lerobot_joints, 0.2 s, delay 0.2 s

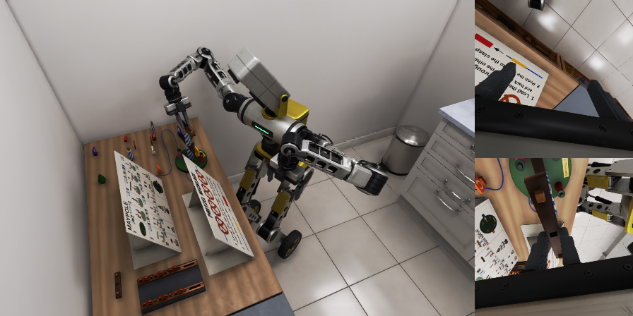R joints 34 116 -21 122 -43 83 120, 275 -332 253, 1 38 -92, -98 19 6, 19. L joints 133 65 -94 120 125 -110 61, 299 260 314, 0 0 -100, 0 100 0, 110. Torso joints 342. Base. Camera 891 604 1147, -50 -48 -72, -69 72 -1
{"right_j1.pos": 34.2, "right_j2.pos": 115.9, "right_j3.pos": -20.9, "right_j4.pos": 121.8, "right_j5.pos": -42.7, "right_j6.pos": 83.4, "right_j7.pos": 120.4, "right_grip.pos": 18, "left_j1.pos": 133.3, "left_j2.pos": 65.3, "left_j3.pos": -94.0, "left_j4.pos": 120.2, "left_j5.pos": 124.8, "left_j6.pos": -110.3, "left_j7.pos": 60.8, "left_grip.pos": 100, "t1.pos": 341.6, "forward.pos": 0.0, "left.pos": 0.0, "turn_left.pos": 0.0}

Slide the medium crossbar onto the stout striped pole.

{"right_j1.pos": 34.5, "right_j2.pos": 116.0, "right_j3.pos": -22.6, "right_j4.pos": 122.5, "right_j5.pos": -43.5, "right_j6.pos": 82.2, "right_j7.pos": 120.0, "right_grip.pos": 0, "left_j1.pos": 133.3, "left_j2.pos": 65.3, "left_j3.pos": -94.0, "left_j4.pos": 120.2, "left_j5.pos": 124.8, "left_j6.pos": -110.3, "left_j7.pos": 60.8, "left_grip.pos": 100, "t1.pos": 341.6, "forward.pos": 0.0, "left.pos": 0.0, "turn_left.pos": 0.0}
